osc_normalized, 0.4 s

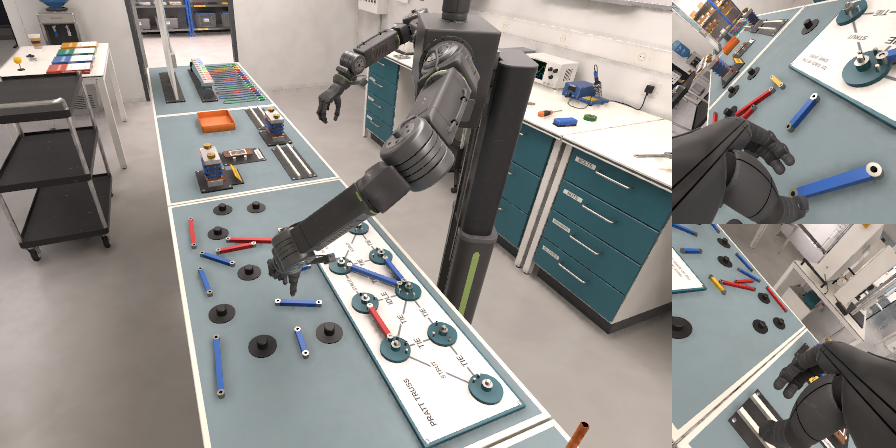R 381 -276 223, 0 0 -100, 76 65 0, 31, tips 13 17 105, 20 61 106, 5 61 105, -9 34 55, -18 33 50. L 389 427 67, 0 2 -100, -42 91 2, 30, tips 13 -18 104, 20 -61 106, 5 -61 105, -8 -34 56, -18 -33 50. Base. Camera 223 1159 737, 7 -83 -55, -99 -11 3

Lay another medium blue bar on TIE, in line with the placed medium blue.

[0.000, 0.000, 0.000, 0.000, 0.000, 0.000, 0.24, 0.000, 0.000, 0.000, 0.000, 0.000, 0.000, 0.000, 0.000, 0.000, 0.000, 0.000, 0.000, 0.000, 0.000, 0.000, 0.230, -0.055, -0.001, -0.017, -0.003, 0.447, 0.24, 0.000, 0.000, 0.000, 0.000, 0.000, 0.000, 0.000, 0.000, 0.000, 0.000, 0.000, 0.000, 0.000, 0.000, 0.000, 0.000, 0.000, 0.000]
